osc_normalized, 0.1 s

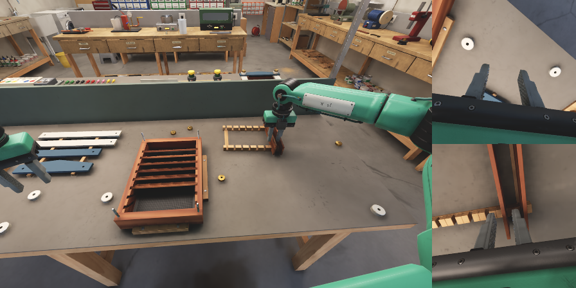R 653 -348 62, 0 -1 -100, -18 -98 1, 25. L 469 379 183, 0 -1 -100, -33 94 -1, 45. Base. Head -10 42. Camera 137 -14 543, 73 -13 -67, -17 -98 0

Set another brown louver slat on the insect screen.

[-0.001, -0.001, -0.018, 0.000, 0.000, 0.000, 0.55, 0.000, 0.000, 0.000, 0.000, 0.000, 0.000, 0.19, 0.000, 0.000, 0.000, 0.000, 0.000]
